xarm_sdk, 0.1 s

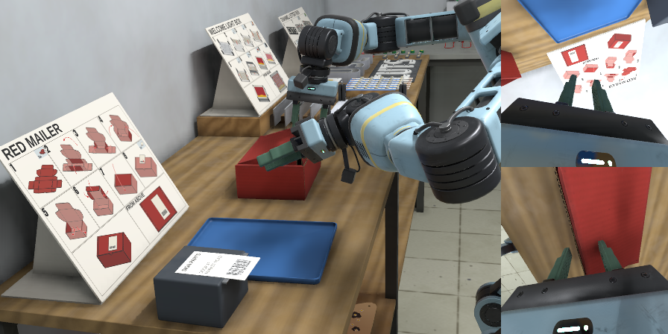R 527 -9 123, 15 2 -99, 99 8 15, 51. L 530 317 152, 91 17 -39, 6 86 50, 30. Base. Camera 180 1464 541, 30 -90 -31, -95 -30 -6
right.set_servo_cartesian([526.6, -9.2, 123.2, 171.3, -0.4, 94.6])
right.set_gripper_position(393)
left.set_servo_cartesian([530.3, 317.5, 152.0, 127.7, 50.4, 131.2])
left.set_gripper_position(232)
base.move(0.0, 0.0, 0.0)

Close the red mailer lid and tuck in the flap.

right.set_servo_cartesian([519.4, -8.8, 112.2, 185.9, -0.3, 94.5])
right.set_gripper_position(389)
left.set_servo_cartesian([530.9, 385.4, 148.8, 107.0, 43.7, 109.4])
base.move(-0.1, -0.1, 0.0)
